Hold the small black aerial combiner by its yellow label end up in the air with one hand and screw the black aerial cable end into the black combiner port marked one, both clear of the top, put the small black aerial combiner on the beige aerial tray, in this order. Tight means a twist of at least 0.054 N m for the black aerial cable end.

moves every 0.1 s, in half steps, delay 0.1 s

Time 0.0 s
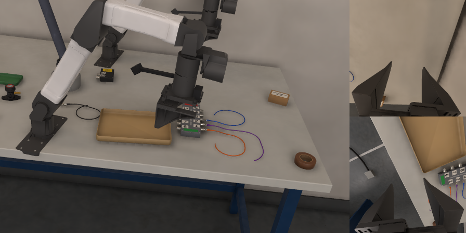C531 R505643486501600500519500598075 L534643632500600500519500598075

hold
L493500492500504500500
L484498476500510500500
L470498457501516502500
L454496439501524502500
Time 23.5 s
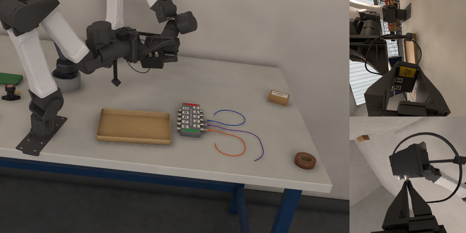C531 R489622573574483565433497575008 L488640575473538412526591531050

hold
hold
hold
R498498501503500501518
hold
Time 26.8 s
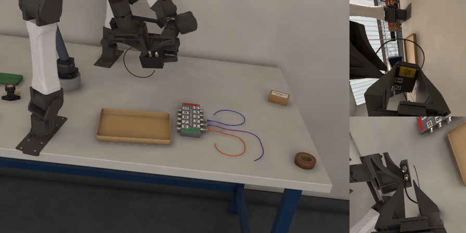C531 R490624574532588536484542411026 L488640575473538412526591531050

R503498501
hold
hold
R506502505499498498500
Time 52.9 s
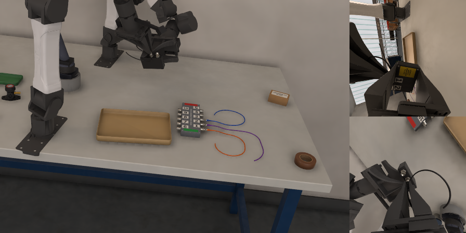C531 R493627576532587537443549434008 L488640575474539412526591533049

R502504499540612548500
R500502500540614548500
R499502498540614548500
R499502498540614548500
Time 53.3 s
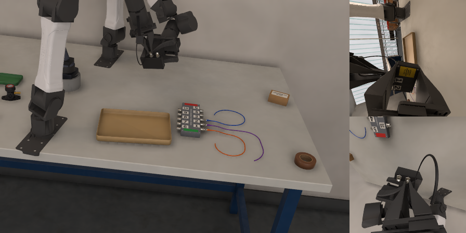C531 R493627576532587537406533505008 L488640575474539412526591533049

R499502498540614548500
R499502498540614548500
R499500498542612548500
R499500498542612548500
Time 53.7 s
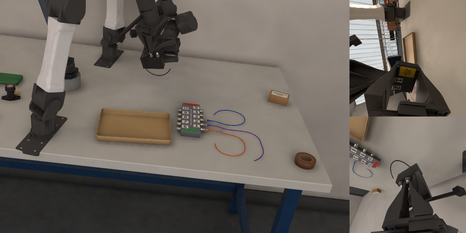C531 R493627575533587537431496573008 L488640575474539412526591533049

R499500498542612548500
R497500499542612548500
R497498499542612548500
R497498499542612548500
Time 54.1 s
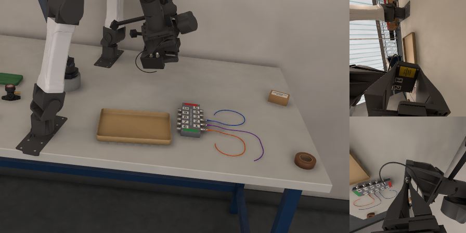C531 R493627575533587536503461592008 L488640575474539412527591533049

R497498499542610546500
R497498499542610546500
R496498499544612547500
R496498501541606544500
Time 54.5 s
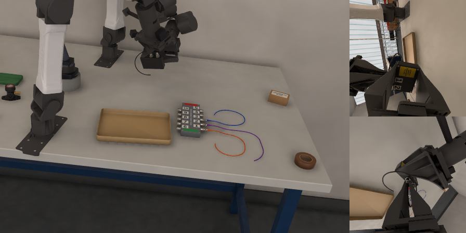C531 R493627575534587536572452550008 L488640575474539412527591533049

R497500499528572529500
R499500498512532513500
hold
hold
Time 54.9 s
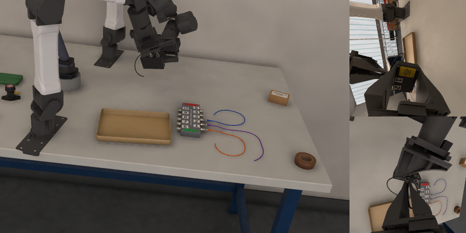C531 R493627575534587536589458519008 L488640575474539412527591533049

R500500500500500500509
hold
hold
hold
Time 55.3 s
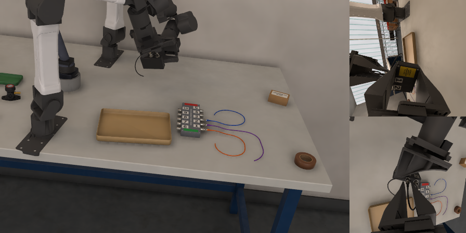C531 R493627575534587536589458519017 L488640575474539412527591533049

R500502500492482494500
R500504500476442478500
R500504500466408465500
R500504500459392456500
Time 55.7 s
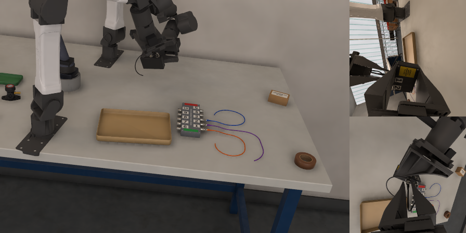C531 R493627575533587536572452550017 L488640575474539412527591533049

R500504500457388455500
R501504497456388453500
R500502500457386455500
R500502500458388454500
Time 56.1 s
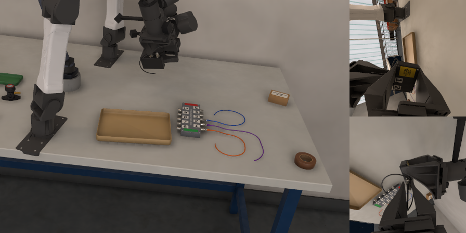C531 R493628575533587536503461592017 L488640575474539412527591533049

R500500500458388454500
R500500500458386454500
R501500502458388454500
R501498504458388452500
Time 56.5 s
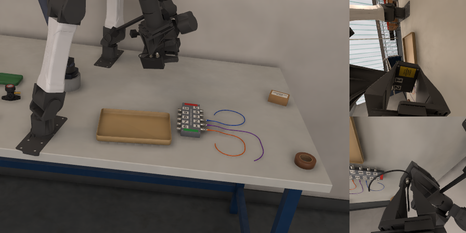C531 R493628575533587536432495573017 L488640575474539412527591533049

R501496502460388452500
R501496502460386452500
R499496503460388452500
R499496503460388452500
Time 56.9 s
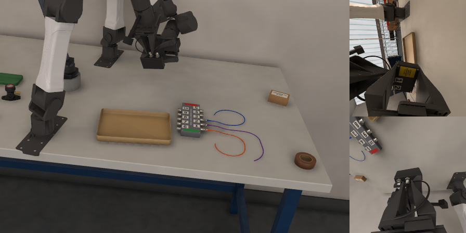C531 R493627576533587537406533506017 L488640575474539412527591533049

R499496503460388452500
R499496503458388452500
R500498500460388452500
R500498500460388452500
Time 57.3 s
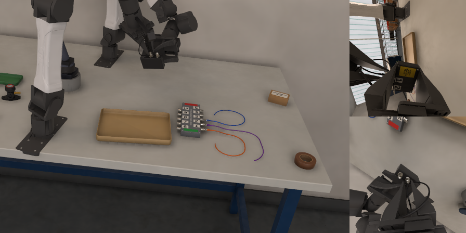C531 R493627576532587537442549435017 L488640575474539412527591533049

R498498501467406460500
R499498503480446477500
R500498500493478490500
hold
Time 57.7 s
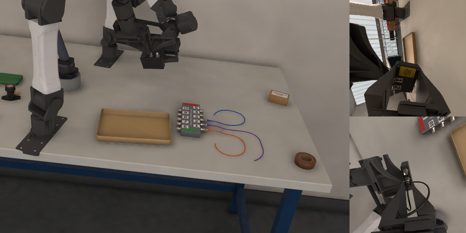C531 R492626576532587537484544412017 L488640575474539412527591533049

R500500500
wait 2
R501500504
R499500504500502500492
R501500504501502502492
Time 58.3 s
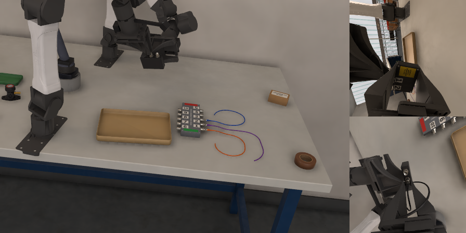C531 R492627576532587537484544411010 L488640575474539412527591533049

R501500502500502500495
R501500502500500500500
R503500501503506503500
R501502502514538517500
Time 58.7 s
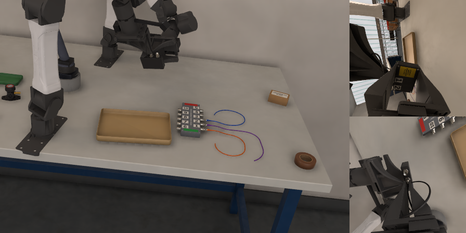C531 R492627576532587537482544412008 L488640575474539412527591533049

R501502502527574531500
R502504499536598541500
R502504499539606544500
R500504500539606544500
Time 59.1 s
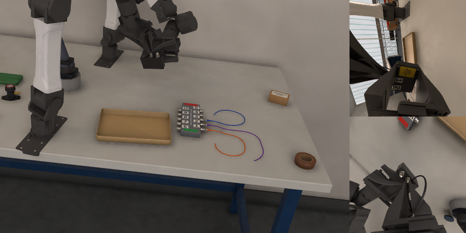C531 R493627576532587537431548446008 L488640575474539412527591533049

R500502500537606545500
R500502500537606545500
R498502501540608546500
R498502501539608544500
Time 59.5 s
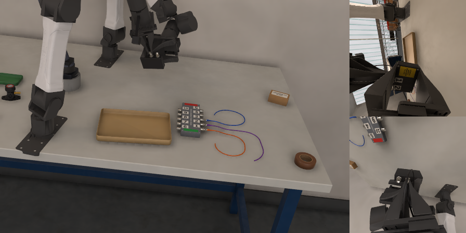C531 R493628576532587536405528517008 L488640575474539412527591532049

R500502500539606544500
R500500500539606544500
R500500500541606544500
R500500500541606544500
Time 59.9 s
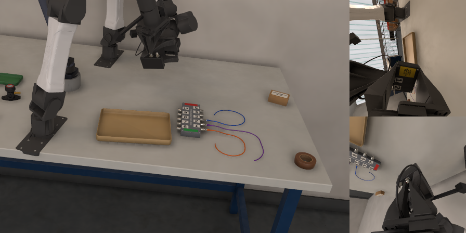C531 R493628575533587536437492577008 L488640575474539412527591532049

R500500500538600542500
R500500500526568530500
hold
hold
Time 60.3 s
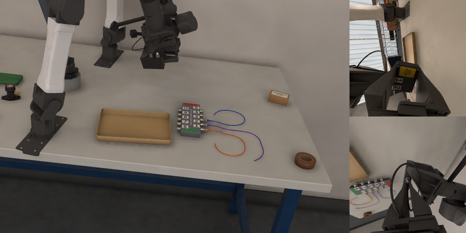C531 R493628575533587536481468593008 L488640575474539412527591533049

hold
R500500500516540516500
R500500500529578533500
R498500501538600542500
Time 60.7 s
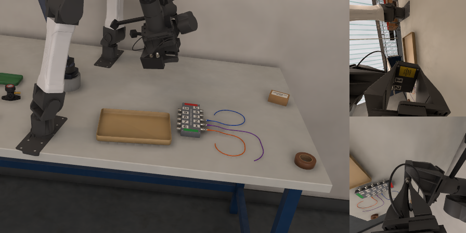C531 R493628575533587536505460592008 L488640575474539412527591533049

R498498501538598541500
R500498500526568530500
R501500502513534515500
hold
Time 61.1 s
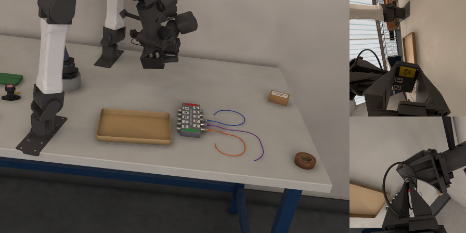C531 R493627575533587536551451571008 L488640575474539412527591533049

hold
R502500499513538515500
R504500499525566526500
R504500499522560523500
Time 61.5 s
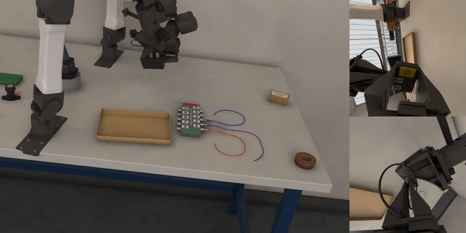C531 R493627575533587536567451556008 L488640575474539412527591533049

R503500497510530512500
hold
hold
R502500499510532512500
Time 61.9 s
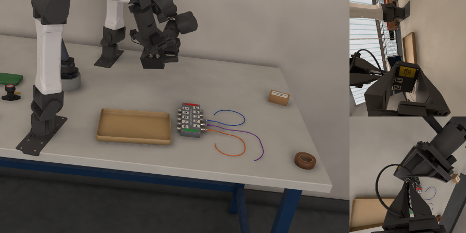C531 R493627575533587536576453545007 L488640575474540412526591533049

R500500500519556521500
R502500499517550520500
R503500497510528512500
hold
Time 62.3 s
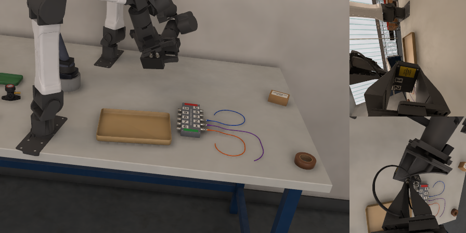C531 R493627575533587537588457521008 L488640575474540412526591533049

R501502497
hold
R501502497499506503518
hold
hold
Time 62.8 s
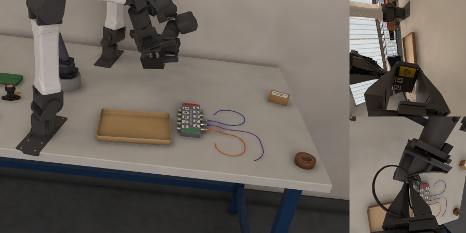C531 R493627575534587536588458520025 L488640575474540412526591533049

hold
R501498497
R498482492
R491462486
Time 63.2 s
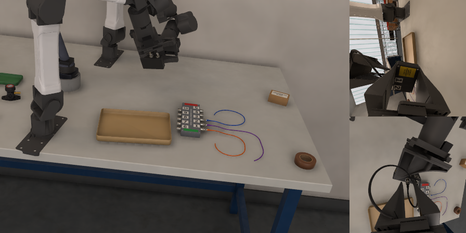C531 R492626575533587536589458519026 L488640575474540412526591533049

R490446476501504502500
R492444469501506502500
R506452458500510500500
R521464447500516500500 L499492496
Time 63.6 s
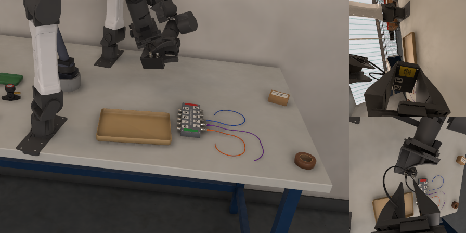C531 R492616569534587535590458516026 L488640575474540412526591533049

R535476437500520500500 L502490485502500508500
R543484430500524500500 L505490469512498513500
R552486417500530500500 L509490447526494521500
R558488404502534499500 L509492428538488528500
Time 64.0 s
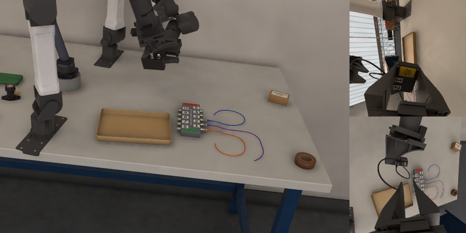C531 R500613556540587529591458502026 L489640570473545415519589541049

R559492394502538499500 L504494413547484531500
R557494388500540500500 L497500404551482530500
R550494384500540500500 L487508399555478527500
R542498380501538502500 L480514395555476523500
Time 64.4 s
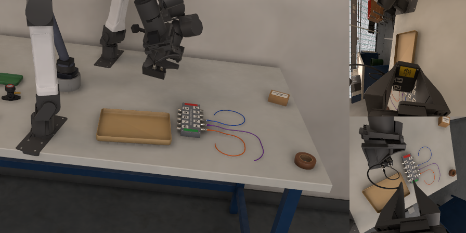C531 R510611535546587518588458480026 L489640553472566430497572569049

R535500376501540502500 L470518396555472516500
R528500376500540500500 L460522399556470512500
R521500374500540500500 L449530403556468505500
R514500372502540499500 L440536410554466498500
